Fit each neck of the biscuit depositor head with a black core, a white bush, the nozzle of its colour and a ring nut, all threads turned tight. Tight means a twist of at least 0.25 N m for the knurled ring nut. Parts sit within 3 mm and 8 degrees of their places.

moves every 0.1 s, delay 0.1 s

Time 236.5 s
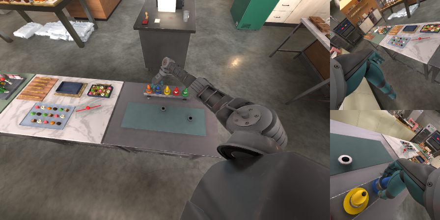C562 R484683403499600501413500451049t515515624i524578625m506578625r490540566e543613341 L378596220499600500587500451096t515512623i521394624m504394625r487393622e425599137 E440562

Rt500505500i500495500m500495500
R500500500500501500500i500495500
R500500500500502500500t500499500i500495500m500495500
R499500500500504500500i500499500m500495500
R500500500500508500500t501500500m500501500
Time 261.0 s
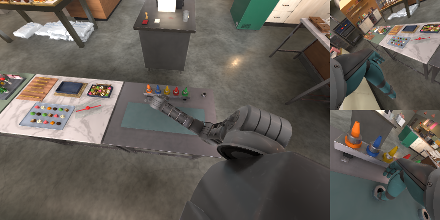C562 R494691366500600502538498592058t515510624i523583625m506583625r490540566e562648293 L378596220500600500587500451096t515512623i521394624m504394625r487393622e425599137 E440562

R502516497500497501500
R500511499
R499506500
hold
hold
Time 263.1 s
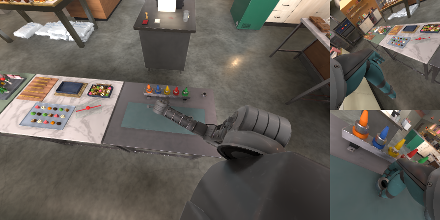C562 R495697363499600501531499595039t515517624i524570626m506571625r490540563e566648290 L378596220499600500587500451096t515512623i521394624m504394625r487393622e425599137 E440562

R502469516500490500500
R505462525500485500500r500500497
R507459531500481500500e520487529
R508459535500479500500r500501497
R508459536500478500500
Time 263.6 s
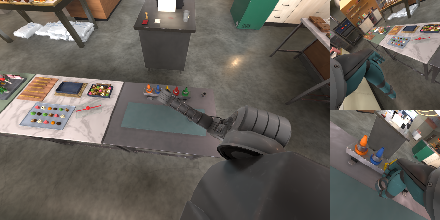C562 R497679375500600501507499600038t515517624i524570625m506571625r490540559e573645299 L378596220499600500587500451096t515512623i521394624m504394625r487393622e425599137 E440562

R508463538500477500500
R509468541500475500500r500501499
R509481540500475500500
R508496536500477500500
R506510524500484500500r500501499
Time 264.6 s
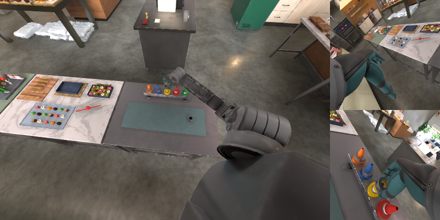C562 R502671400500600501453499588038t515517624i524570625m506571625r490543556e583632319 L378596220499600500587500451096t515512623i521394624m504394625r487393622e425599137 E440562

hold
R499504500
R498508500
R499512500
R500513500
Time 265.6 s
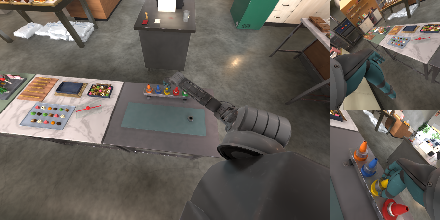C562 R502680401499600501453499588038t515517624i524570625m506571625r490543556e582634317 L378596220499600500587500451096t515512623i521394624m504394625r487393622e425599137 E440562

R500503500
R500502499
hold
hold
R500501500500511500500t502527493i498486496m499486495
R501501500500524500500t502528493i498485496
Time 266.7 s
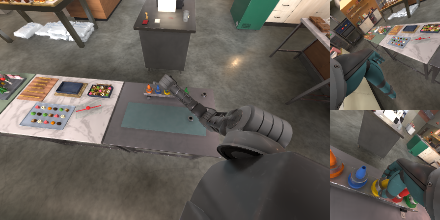C562 R503681401499600502533499594038t515518624i524570625m506571625r490543556e562642311 L378596220499600500587500451096t515512623i521394624m504394625r487393622e426599137 E440562

R501501499500555499500e443488512
R501501499500555499500
R501501498500551499500
R500501498500531499500
R500501498500511499500
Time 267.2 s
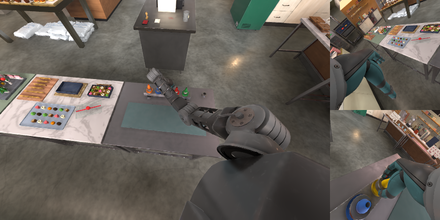C562 R503681401500600501596500527038t514518624i524570625m506571625r490543556e533634316 L378596220499600500587501451096t515512623i521394624m504394625r487393622e425599137 E440562

hold
R500501499
Rt502521495i498489497m500489497
R500502499500499500500t501507499i499496499m500496499
R499502499500497500500t500499500i500501500m500501500
R499503499500493500500t500497500i500503500m500503500
R499503499500486500500t500495500i500505500m500505500
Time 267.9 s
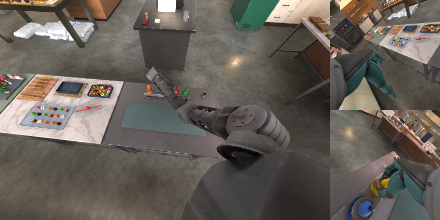C562 R503681401500600502597499524040t515516624i524571626m506572625r490543556e530633318 L378596220499600500587500451096t515512623i521394624m504394625r487393622e425599137 E440562

R499502499500470501500i500508500m500507500r500498504
R500501500500455501500t500499500i500507500r500497506
R501500500500448500500t500502500i500504500m500502500r500497507e556518486
R500499501500446499500t500503500i499500500r500499506
R500499501500446500500i500498500
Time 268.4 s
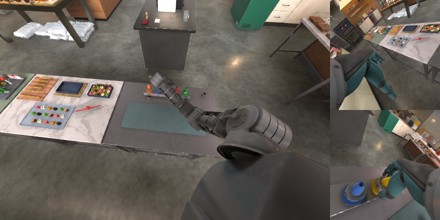C562 R503682401500600502566499575052t515513624i524580626m506579626r490540561e548641311 L378596220500600500587500451096t515512623i521394624m504394625r487393622e425599137 E440562

R500500500499446500500r500501503
R500500500499446501500i500499500e557487509
R500499501500446501500
R500498502500447501500
R500498501500449501500
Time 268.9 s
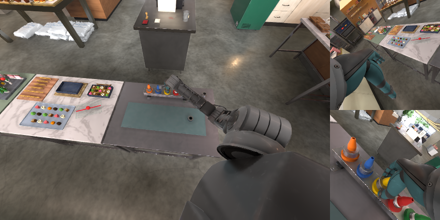C562 R502682400501600501471499596048t515515624i524578626m506578626r490540566e577637314 L378596220500600500587500451096t515512623i521394624m504394625r487393622e425599137 E440562

R500498502500453501500
R501499502499456501500
R500499502499458501500
R500498502499458501500
R500499501499457500500
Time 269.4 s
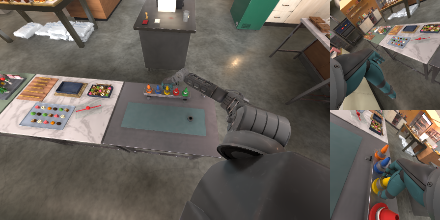C562 R502682400501600502408500539048t515515624i524578626m506578626r490540566e588621329 L378596220499600500587500451096t515512623i521394624m504394625r487393622e425599137 E440562

R500499501500453500500
R499499501500449500500
R499499501500450500500
R500500500500452500500
R501500499500462500500e447488513
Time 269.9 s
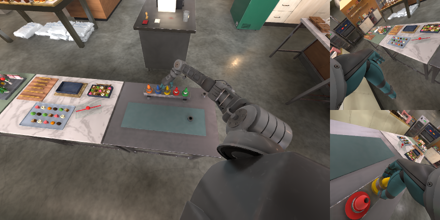C562 R503682401500600502411501455048t515515624i524578626m506578626r490540566e568616340 L378596220499600500587500451096t515512623i521394624m504394625r488393622e425599137 E440562

R499499499499481499500
hold
hold
R501501500
R500501500501500500500
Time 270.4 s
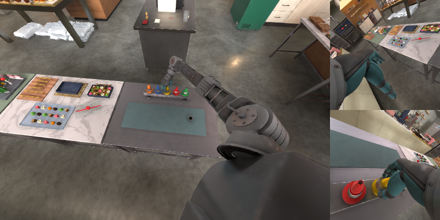C562 R503682401500600501431501428048t515515624i524578626m506578626r490540566e554612343 L378596220499600500587500451096t515512623i521394624m504394625r487393622e425599137 E440562

Rt500505500i500495500m500495500
R501500500500500500500
Ri500494500m500495500
R499500500500501500500t500499500i500494500m500495500
R499500500500502500500t500504499i500497499m500497499
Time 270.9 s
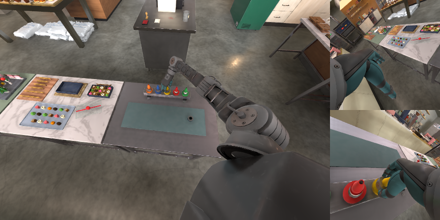C562 R503682401500600502431501428042t515518624i524574626m506574626r490540566e554613343 L378596220499600500587500451096t515512623i521394624m504394625r487393622e425599137 E440562

R500500500500503500500t501516497i499493498m500494497r500500498
R500500501500507500500t502527494i499490497m500490496r500500497
R500500501500522500500t503529493i498488497m500489496
R499500500500537500500i498487497m500487496r500500497
R500500500501546501500r500500497
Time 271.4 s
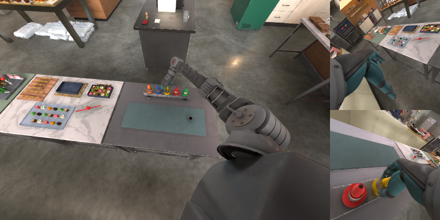C562 R503682401500600502420501440038t515519624i524572625m506573625r490540563e560615341 L378596220499600500587500451096t515512623i521394624m504394625r487393622e425599137 E440562

R499500501501550501500
R499500500500551501500r500500497e536522468
R499500500500550501500e518530462
R499500501500549501500e508529463
R499500501500549501500r500501498
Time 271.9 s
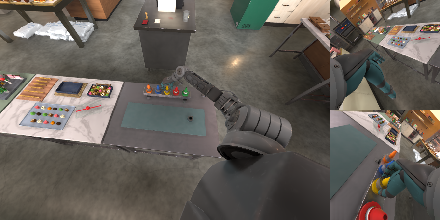C562 R502682400500600502403500525038t515519624i524572625m506572625r490540559e581627326 L378596220500600500587500451096t515512623i521394624m504394625r487393622e425599137 E440562

R500500501501548500500e490525470
R500500501501550500500
R500500501500554500500r500501498
R500500501500555500500
R500500501501555499500
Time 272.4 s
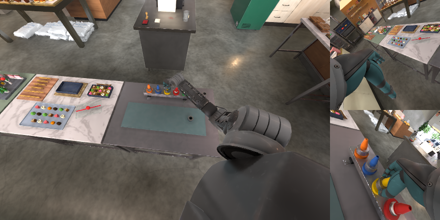C562 R502682400499600501462499593038t515519624i524572625m506573625r490542557e573641309 L378596220499600500587500451096t515512623i521394624m504394625r487393622e425599137 E440562

R501500500501556499500
R501500500501556499500
R500500500500555499500e448489512
R501500500500555499500
R501500500500555499500
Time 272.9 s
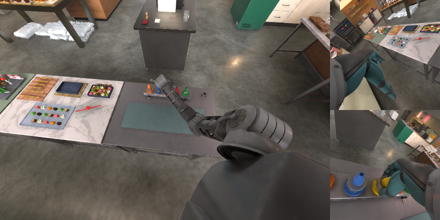C562 R503682401499600501560500580038t515519624i524572625m506573625r490542556e544643306 L378596220499600500587500451096t515512623i521394624m504394625r487393622e426599137 E440562

R501500500500553499500t502526493i499488497m499488496r500501500
R501499499500536499500t501519496i499491498m499491498
R500499499500515499500
Rt502522495i498489498m500490497
Rt502525494i498488498m500488497
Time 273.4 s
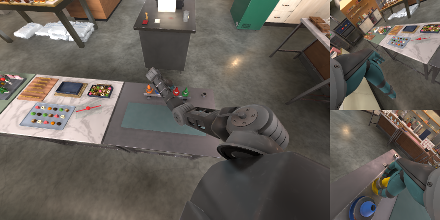C562 R503683401500600501598500518039t516519624i524573625m506573625r490543556e524631316 L378596220499600500587500451096t515512623i521394624m504394625r487393622e425599137 E440562

Rt501522495i499489498m500489497
Rt500509499i500495499m500495499
R501500500500498500500t500499500i500501500m500501500
R501500500500494500500t500497500i500503500m500503500
R500500500500488500500t500496500i500505500m500505500
R500500500500474500500
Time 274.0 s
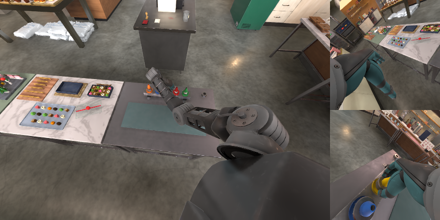C562 R503682401500600501598500521042t516517624i524574626m506574626r490543556e525632315 L378596220499600500587500451096t515512623i521394624m504394625r488393622e425599137 E440562

R500500501500458500500r500499501e539526480
R501501500500450500500t499500500i499501500r500498505
R501500500500448500500r500499505
R499499500500448501500r500499505
R500500500500448501500r500499505e556505495
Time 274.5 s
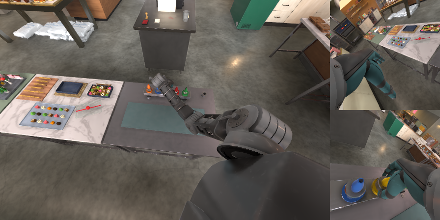C562 R503682401500600501558499581048t515515624i524578626m506578626r490541560e544643306 L378596220500600500587500451096t515512623i521394624m504394625r487393622e425599137 E440562

R500500501500448500500r500499505
R500499501500448500500
R500499501499448501500
R500499501499448501500
R501499502499449501500
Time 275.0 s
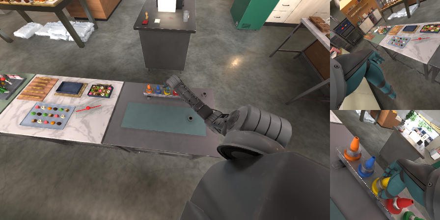C562 R502683400501600502465499594048t515515624i524578626m506578626r490541566e572641309 L378596220499600500587500451096t515512623i521394624m504394625r487393622e426599137 E440562

R500499501499451501500
R500499501499453501500
R501499502499453501500
R501499502499452501500e482483528
R500499502499450501500
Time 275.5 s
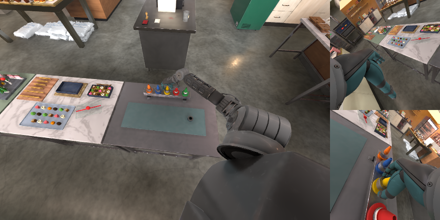C562 R502683400501600502404501529048t515515624i524578626m506578626r490541566e583626326 L378596220499600500587500451096t515512623i521394624m504394625r488393622e425599137 E440562

R499500500499449501500
R500499501500450500500
R500499501500458500500
R500498501500476500500
hold
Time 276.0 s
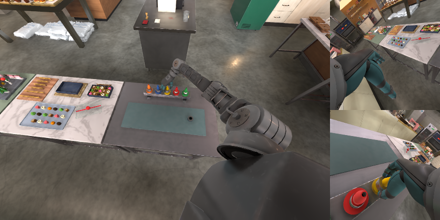C562 R503683401499600502417501445048t515515624i524578626m506578626r490541566e562617340 L378596220499600500587500451096t515512623i521394624m504394625r487393622e425599137 E440562

R501501499500499499500
hold
Rt500505500i500495500m500494500
hold
Rt500505500i500495500m500494500
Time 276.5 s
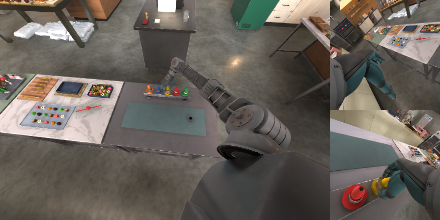C562 R503683401500600502421501439047t515516624i524577626m506577626r490541566e560616341 L378596220499600500587500451096t515512623i521394624m504394625r487393622e426599137 E440562

R500500500500501500500t500499500i500494500m500499500
R500500500500503500500t500507499i500496499m500496498
R500500500500505500500t501518496i499492498m500491497r500500498
R500500500500511500500t502525494i499490497m500489496r500500497
R500501500500528500500t502520496i499492498m500491497
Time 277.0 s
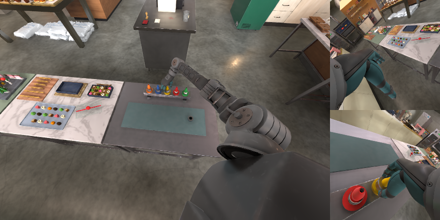C562 R503683401500600502418501442040t515518624i524572625m506573625r490541565e561617340 L378596220499600500587500451096t515512623i521394624m504394625r487393622e426599137 E440562

R500501500500544500500t502520496i499491498m499489497r500500497
R500500500501551501500t502521495i498490498r500500497
R499500500501551501500t503525494i498488498m499487497e535521468
R500500500500550501500t504528493i498487498m500486496r500500497e519525466
R500500501500549501500i499487497
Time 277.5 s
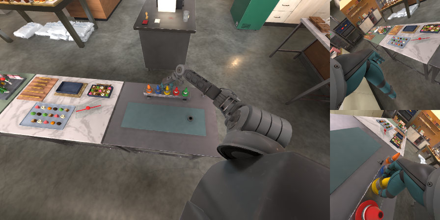C562 R502683400501600502401500513038t514519624i524572625m506572625r490541560e580625328 L378596220500600500587500451096t515512623i521394624m504394625r487393622e425599137 E440562

R500501501500548500500r500501497e499523470
R500501500501548500500
R500501500501550500500
R500501500500552500500r500501499
R500501500500554500500
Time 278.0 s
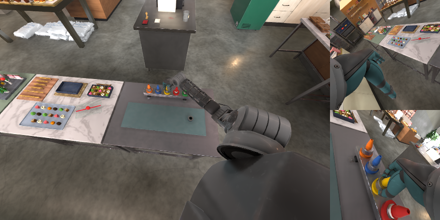C562 R502682401500600502449498586038t515519624i525572625m507572626r490542557e577638312 L378596220499600500587500451096t515512623i521394624m504394625r487393622e425599137 E440562

R500501500500554499500
R500501500500554499500
R500501500500554499500
R500501500500554499500e448489512
R500501500500554499500
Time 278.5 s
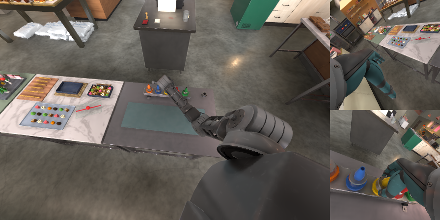C562 R503683401499600501545499589038t515519624i525571625m507572626r490542556e549644305 L378596220499600500587500451096t515512623i521394624m504394625r487393622e425599137 E440562

R501500500500554499500
R500500500500554499500
R500500499500541499500
R500500499500520499500t503526493i498489497m499488496r500501499
Rt504528492i498488497m499486495
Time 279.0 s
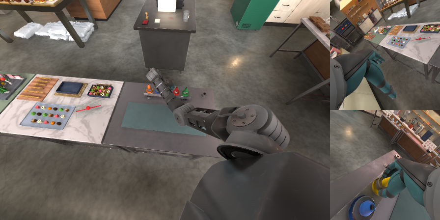C562 R503683401499600502599500517038t515519624i524571625m506572626r490542556e525632316 L378596220499600500587501451096t515512623i521394624m504394625r488393622e425599137 E440562

Rt503521495i498491498m500490497
Rt503520496i498491498
Rt501510498i499495499m500495498
R500500500t499500500i501500500m499500500
R500500500500496500500t499498500i500502500m499502500
R500500500500491500500t500497500i500504500m500504500
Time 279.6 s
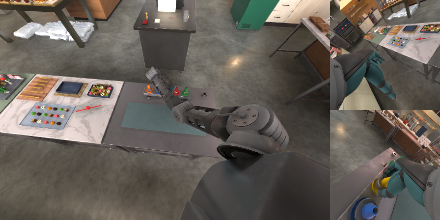C562 R503683401500600502599500512040t516518624i524572625m506572626r490543555e524630317 L378596220499600500587500451096t515512623i521394624m504394625r487393622e425599137 E440562

R500501500499479500500t500496500i500506500m500506500r500499503
R500500500499462500500i500504500r500499505e532524481
R501500500500451500500t499500500m500502500r500499505
R501500500500448500500r500499505
R500500500500447500500r500499505
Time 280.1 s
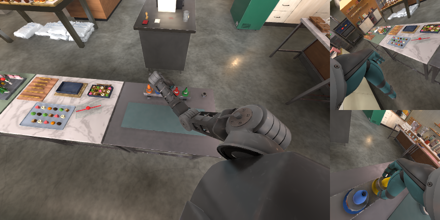C562 R503683401500600501580499560050t515513624i524578625m506579626r490542560e536640309 L378596220500600500587500451096t515512623i521394624m504394625r487393622e426599137 E440562

R499500500500447500500t500501500r500499504e557510492
R500500500500447500500r500499503
R500499501500447501500
R500499501500447501500
R500499501499447501500
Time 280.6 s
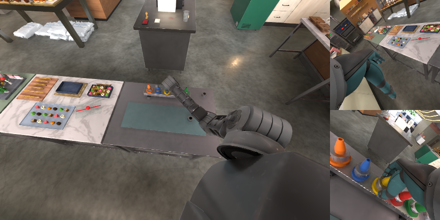C562 R503683400501600502493498600048t515515624i524578625m506578626r490541565e565643306 L378596220500600500587500451096t515512623i521394624m504394625r487393622e425599137 E440562

R501499502499449501500
R501499502499451501500
R500499501499452501500
R500499502499453501500
R500499502499454501500
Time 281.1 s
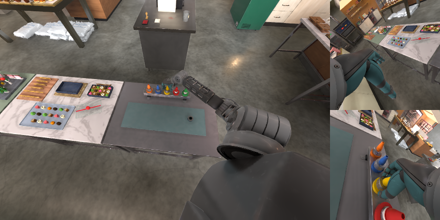C562 R502683400501600502415500553048t515515624i524578625m506578626r490540566e584630321 L378596220500600500587500451096t515512623i521394624m504394625r487393622e425599137 E440562

R500499502499452501500
R500499501499450501500
R500499501500450500500
R500499501500452500500
R500499501500466500500
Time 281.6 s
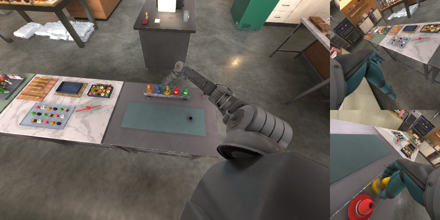C562 R503683400500600502406501466048t515515624i524578625m506578626r490540566e570620337 L378596220499600500587500451096t515512623i521394624m504394625r487393622e425599137 E440562

R500499500500485500500
hold
hold
R499500500t500502500i500498500m500497500
Rt500505500i500495500m500494500
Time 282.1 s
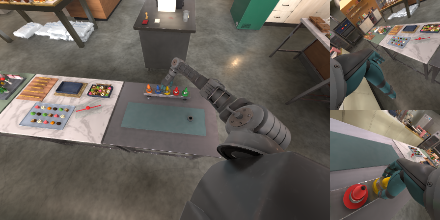C562 R503683401499600502420501439048t515515624i524578625m506578626r490540566e560616341 L378596220499600500587500451096t515512623i521394624m504394625r487393622e425599137 E440562

R500500500500501500500
R500500500500502500500t500505500i500495500m500494500
R500500500500504500500t500499500i500495500m500499499
R500500500500509500500t501506499i499497499m500496498
R500501501500525500500t502517497i499494499m500492497r500500498
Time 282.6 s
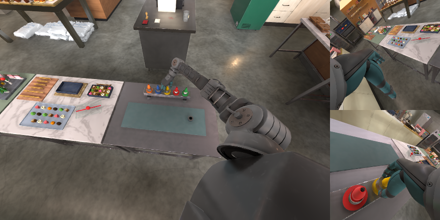C562 R503683400500600502419501442041t515517625i524573626m506573626r490540566e561616341 L378596220499600500587500451096t515512623i521394624m504394625r487393622e425599137 E440562

R500501501500542500500t503528493i498490497m500487496r500500497
R501500500500550500500t502528492i498488497m500487496
R499500500501551501500t502528493i498486497m500486496r500500497e537519469
R499500500501550501500t502527493m500485496r500500497e518530461
R500500500500550501500e505531461
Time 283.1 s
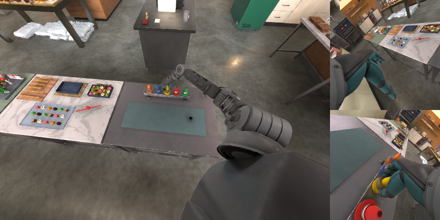C562 R502683400501600502400500510038t515520624i524572625m506573625r490540562e580624330 L378596220500600500587500451096t515512623i521394624m504394625r487393622e425599137 E440562

R500500501500550500500i498487497r500500497
R500500501500549500500e486526468
R500500501501550500500
R500500500501552500500r500501498
R501500501500553499500
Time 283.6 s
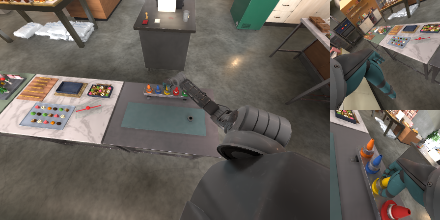C562 R502683400499600501447499585038t515520624i524572625m507573625r490541559e576639311 L378596220499600500587500451096t515512623i521394624m504394625r488393622e425599137 E440562

R501500501500554499500
R501500500500554499500r500501499
R501500500501553499500e448497503
R501500500501553499500e452489513
R501500500500553499500
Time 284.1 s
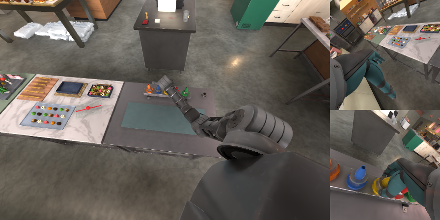C562 R503683401499600501543499590038t515520624i524572625m507573626r490542556e549644304 L378596220499600500587500451096t515512623i521394624m504394625r487393622e425599137 E440562

R501500500500554500500
R501500500500554500500
R501500499500543499500
R501500499500522499500
hold
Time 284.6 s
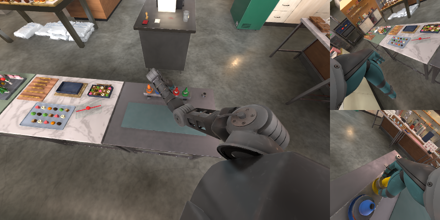C562 R503684401499600501598500518038t515519624i524572625m507573626r490542556e524631315 L378596220499600500587501451096t515512623i521394624m504394625r487393622e426599137 E440562

hold
hold
Rt501516497i499493499m499492498
R501500500500498500500t500501500i500499500m500499500
R501500500500493500500t500498500i500502500m500502500
R501500500500486500500t500496500i500504500m501504500
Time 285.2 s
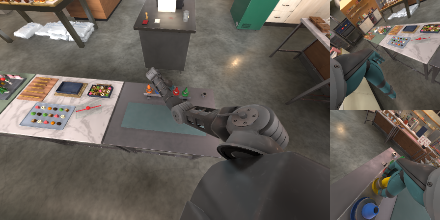C562 R503683401500600501599500513039t515519625i524572626m506573626r490542556e523630316 L378596220499600500587500451096t515512623i521394624m504394625r487393622e425599137 E440562

R500500500500470500500t499496500i500506500m500506500r500499502
R500501500500456500500r500499505
R501501499500449500500t499499500r500499505e548527477
R500500500500448500500t500501500r500499506
R500499501500448500500i499500500m500499500r500499505
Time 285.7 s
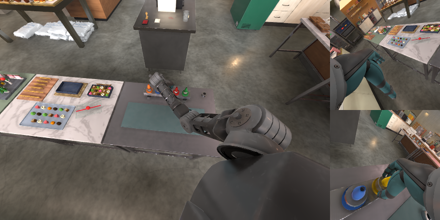C562 R503684401500600501574499567050t515514625i524578626m506579626r490541560e538641307 L378596220500600500587500451096t515512623i521394624m504394625r487393622e425599137 E440562

R499500500500448501500e555507495
R500500500500448501500
R500499501500448501500r500500501
R500499502500448501500
R500499502500448501500
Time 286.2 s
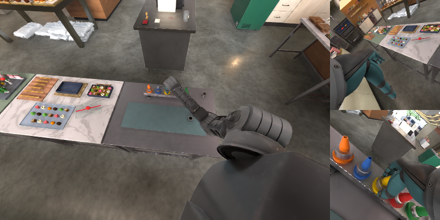C562 R503684400501600502485499599049t515515625i523578626m506578626r490540565e566644306 L378596220500600500587500451096t515512623i521394624m504394625r487393622e425599137 E440562

R501499501499449501500
R501499501499451501500
R500499502499452501500
R500499502499452501500e496477531
R500498502499451501500
